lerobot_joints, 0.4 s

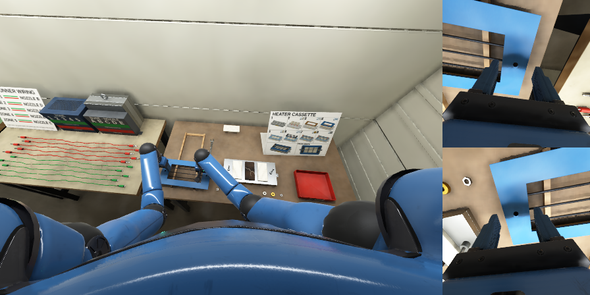R joints -37 17 74 0 -91 49, 444 63 55, 0 0 -100, 19 98 0, 62. L joints 15 11 82 0 -93 -26, 496 323 58, 1 0 -100, 20 98 0, 62. Torso joints 845. Base. Camera 100 -4 897, 53 -4 -85, -7 -100 0
{"right_j1.pos": -37.5, "right_j2.pos": 16.7, "right_j3.pos": 73.8, "right_j4.pos": 0.0, "right_j5.pos": -90.5, "right_j6.pos": 48.7, "right_grip.pos": 66, "left_j1.pos": 14.7, "left_j2.pos": 11.4, "left_j3.pos": 81.9, "left_j4.pos": 0.4, "left_j5.pos": -92.7, "left_j6.pos": -26.0, "left_grip.pos": 66, "t1.pos": 845.1, "forward.pos": 0.0, "left.pos": 0.0, "turn_left.pos": 0.0}

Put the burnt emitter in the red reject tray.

{"right_j1.pos": -33.5, "right_j2.pos": 11.3, "right_j3.pos": 92.8, "right_j4.pos": -1.5, "right_j5.pos": -102.7, "right_j6.pos": 44.3, "right_grip.pos": 72, "left_j1.pos": 16.2, "left_j2.pos": 8.7, "left_j3.pos": 102.5, "left_j4.pos": 3.8, "left_j5.pos": -103.2, "left_j6.pos": -24.9, "left_grip.pos": 66, "t1.pos": 844.9, "forward.pos": -0.2, "left.pos": 0.0, "turn_left.pos": 0.0}
